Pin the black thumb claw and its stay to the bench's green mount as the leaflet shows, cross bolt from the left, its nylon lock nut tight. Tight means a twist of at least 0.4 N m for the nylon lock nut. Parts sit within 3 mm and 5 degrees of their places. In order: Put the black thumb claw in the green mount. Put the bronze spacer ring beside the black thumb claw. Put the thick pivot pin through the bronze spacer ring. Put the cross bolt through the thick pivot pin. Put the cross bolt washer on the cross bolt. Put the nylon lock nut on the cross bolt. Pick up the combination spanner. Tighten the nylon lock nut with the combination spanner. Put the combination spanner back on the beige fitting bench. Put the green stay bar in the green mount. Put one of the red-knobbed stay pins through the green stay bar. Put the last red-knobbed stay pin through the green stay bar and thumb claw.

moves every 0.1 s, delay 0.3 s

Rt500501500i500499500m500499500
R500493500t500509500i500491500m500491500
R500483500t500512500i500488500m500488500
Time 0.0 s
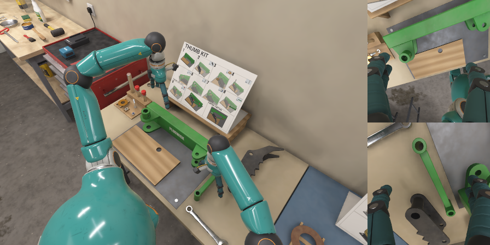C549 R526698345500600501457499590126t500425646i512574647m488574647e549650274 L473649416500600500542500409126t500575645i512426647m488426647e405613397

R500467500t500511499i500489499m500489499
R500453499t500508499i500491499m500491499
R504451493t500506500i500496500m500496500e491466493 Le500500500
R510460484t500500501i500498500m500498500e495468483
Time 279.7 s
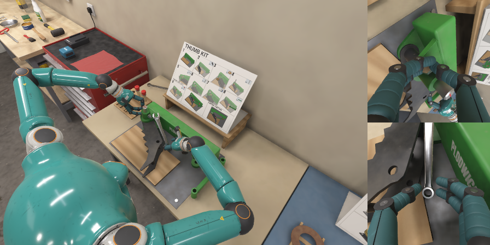C549 R481710397453570553581511557024t500479645i512520646m488520647e539666298 L443694438561579503575441529000t500509644i512504641m488484646e336632420

R495508506
R497506505e498499506
R498504503e499498504
R498502502e499500502
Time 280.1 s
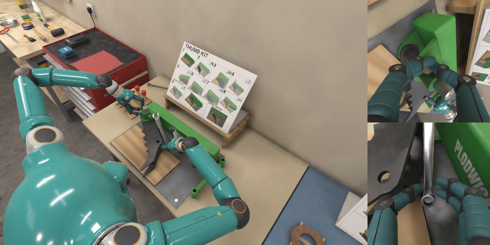C549 R478714400455571555582509556024t500479645i512520646m488520647e537668301 L443694438561579503575441529000t500509644i512504641m488484646e336632420

Re499501501
hold
hold
Rt500505500i500496500m500494499
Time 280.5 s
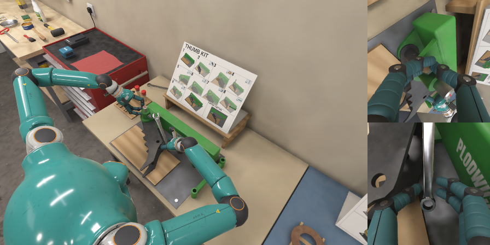C549 R477716401455571555582509556024t500479645i512520646m488520647e537668303 L443694438561579503575441529000t500509644i512504641m488484646e336632420

hold
Rt500505500i500496500m500495500 Lt500481491m500527486
Rt500505500i500496500m500495500
Rt500499500i500496500
Rt500503499i500499500m500498499
Rt500509496i500495498m500495497
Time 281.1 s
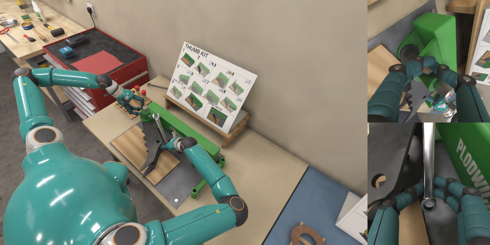C549 R477716401455571555582509556015t500484646i512517646m488515647e537668303 L443694438561579503575441529000t500510644i512504641m488484646e336632420

Rt500515493i500492496m500491496
Rt500515494i500490496m500489496
hold
Ri500489496
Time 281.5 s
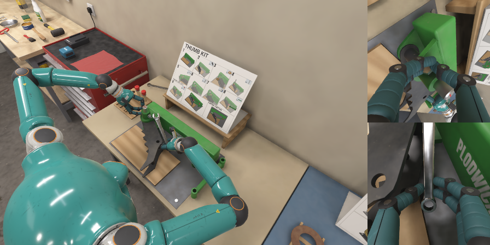C549 R477716401455571555582509556012t500486645i512515646m488513646e537668302 L443694438561579503575441529000t500510645i512504641m488485646e336632420

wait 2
R501499500t500516493i500487495m500487495
R501497499t500517492i500486495m500487494
R502495498m500486494
R502494497i500485494
R502494497
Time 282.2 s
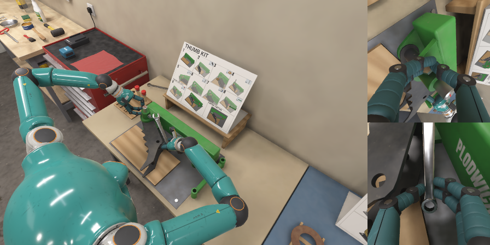C549 R478715401455570555582509556010t500487645i512515646m488512646e537668302 L443694438561579503575441529000t500510645i512504641m488485646e336632420

R503494497
R502495497m500489495
R501496498
hold
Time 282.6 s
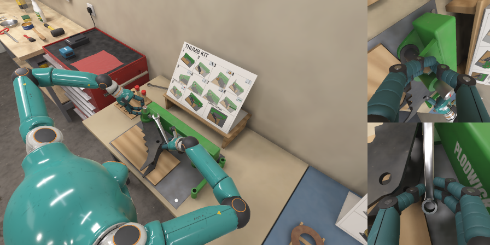C549 R479712399455570555582509556009t500487644i512515646m488511646e538666300 L443694438561579503575441529000t500510645i512504641m488485646e336632420

hold
hold
R501497500497500498500
R501493499495500497500t500513494i500486495m500493497
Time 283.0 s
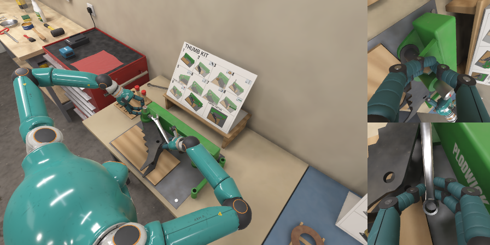C549 R479711399455570555582509556008t500488644i512515646m488510645e539665300 L443694438561579503575441529000t500510645i512504641m488485646e336632420

R502488499493500495500
R502485499490500493500 Lt500479489i500508496
R502483500488500493500
R502483500488500493500
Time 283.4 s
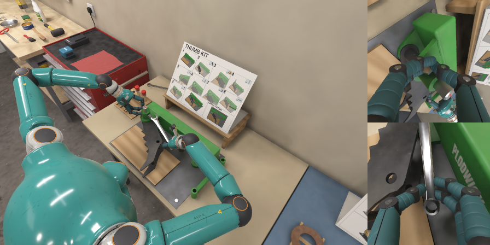C549 R480709398458576550583509555008t500488644i512515646m488510645e538661302 L443694438561579503575441529000t500510645i512504641m488485646e336632420

R502483500488500493500t500515493i500484493m500491496
R502483501488499493500i500484494
R502483503489498492500
R502483504489497492500
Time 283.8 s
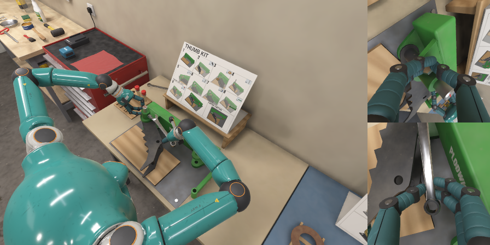C549 R481701397467587536584510554008t500488644i512515646m488510645e535651311 L443694438561579503575441529000t500510645i512505641m488485646e336632420

R504484505490496493500
R505487506491495494500
R508490508493492495500
R510494510496489497500
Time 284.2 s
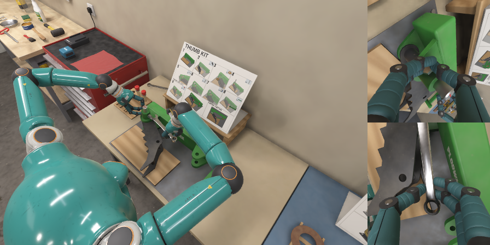C549 R482694398476595520582509556007t500488644i512515646m488510645e529642320 L443694438561579503575441529000t500510645i512505641m488485646e336632420

R512497511498488498500
R512498512499487498500
R512498513499487499500t500507497i500493498m500496498
R512499513499487499500t500501501i500500501m500498500
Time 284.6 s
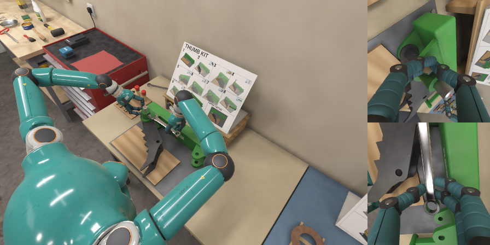C549 R487691402479597509574510567000t500492642i512511645m488507644e524640326 L443694438561579503575441529000t500510645i512505641m488485646e336632420

R511499514500487500500t500498502i500502502m500500501
R510500515501487500500t500494504i500507503m500504503
R509501514501487500500t500497504m500501503
R509502513501488501500t500499503m500499502
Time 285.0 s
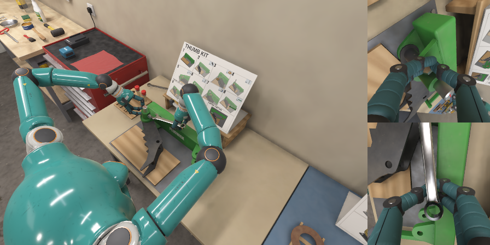C549 R492691408478597504559510580000t500496642i512507644m488505644e518641332 L443694438561579503575441529000t500510645i512505641m488485646e336632420

R507503509501492502500t500502501m500496501
R504504506502495502500t500505498i500495499m500496498
R503504503502498502500t500511493i500489496m500491495
R501504501501499502500t500517490i500485494m500488493
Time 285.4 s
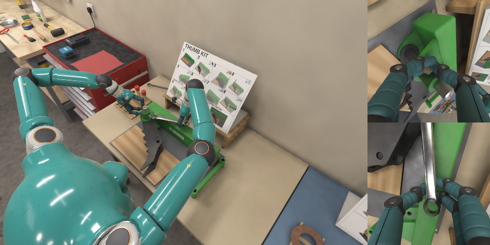C549 R496692413476597501544510589000t500493646i512513646m488507647e511642338 L443694438561579503575441529000t500510645i512505641m488485646e336632420

R500502500501500501500t500514491i500489495
R500500500t500508496i500494498m500493497
Rt500502499i500499500m500497499
hold
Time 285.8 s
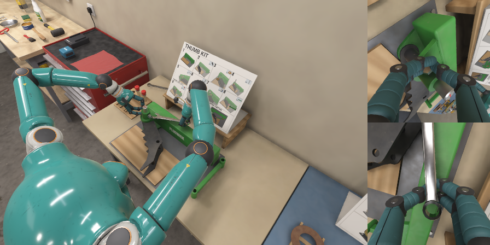C549 R496693414473596502542509590000t500499642i512505644m488503645e512644338 L443694438561579503575441529000t500510645i512505641m488485646e336632420

Rt500503499
R499500500500500499500
R498501500499500497500
R497501500499500494500i500498499
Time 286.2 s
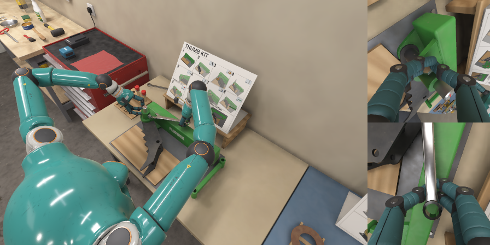C549 R496693414473596503542509590000t500497643i512506645m488504645e512644338 L443694438561579503575441529000t500510645i512505641m488485646e336632420

R496502500499500492500e498492501
R497502500499501492500e497492501
R497502500499501492500
R497501500500500493500t500504498m500496498
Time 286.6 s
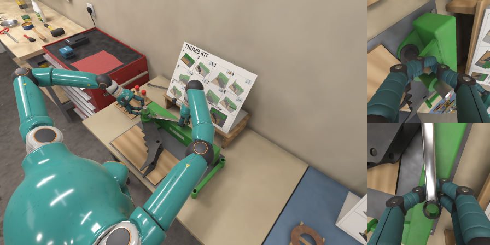C549 R495694414481598502542507590000t500497643i512506645m488504645e511642338 L443694438561579503575441529000t500510645i512505641m488485646e336632420

R497502500499500496500t500505498i500497499m500495498
R499500500499500498500
hold
Rt500506498i500496499m500494498
